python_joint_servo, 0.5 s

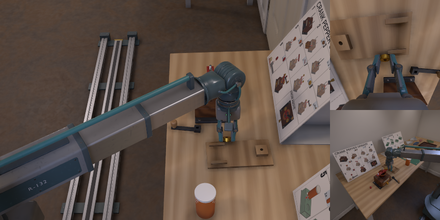R joints 58 89 155 155 -6 -93 -57, 434 -649 33, -13 0 -99, 2 100 0, 25. Torso joints 597. Camera -441 -549 1096, 68 7 -73, 3 -100 -7
arm.servo_j([1.005, 1.561, 0.155, 0.155, -0.106, -1.630, -0.990])
arm.gripper.move(0.025)
torso.move(0.597)

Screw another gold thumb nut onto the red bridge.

arm.servo_j([1.090, 1.570, 0.149, 0.149, 0.244, -1.436, -1.089])
arm.gripper.move(0.012)
